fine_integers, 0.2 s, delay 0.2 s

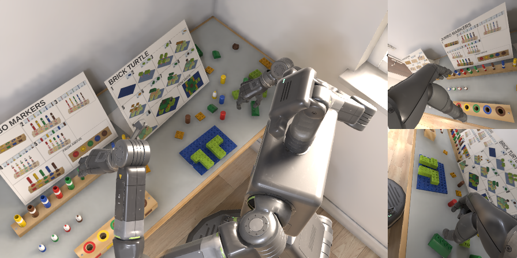R 154 -414 78, 1 0 -100, 87 49 1, 31, tips 15 15 124, 15 78 125, 7 44 74, -10 40 66, -21 39 59. L 468 136 336, 0 0 -100, -100 0 0, 96, tips 15 12 123, 21 -106 124, 4 -106 125, -13 -107 122, -28 -104 102. Base. Camera 93 596 1455, 14 -51 -85, -95 -32 4
15354,-41380,7804,15765,27082,108,3057,1490,1549,12417,1488,7814,12513,663,4398,7442,-965,4043,6575,-2113,3901,5919,46817,13596,33605,22212,-22205,-7,9600,1506,1198,12309,2108,-10566,12423,400,-10620,12530,-1253,-10689,12155,-2813,-10438,10221,0,0,0

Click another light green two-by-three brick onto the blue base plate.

12295,-53051,6790,19598,24574,-33,3050,1499,1532,12418,1530,7822,12514,664,4399,7453,-977,4064,6506,-2095,3958,5845,46836,13530,33593,22206,-22199,-9,9600,1506,1198,12309,2108,-10566,12423,400,-10620,12530,-1252,-10689,12155,-2813,-10438,10221,-6,4,-1
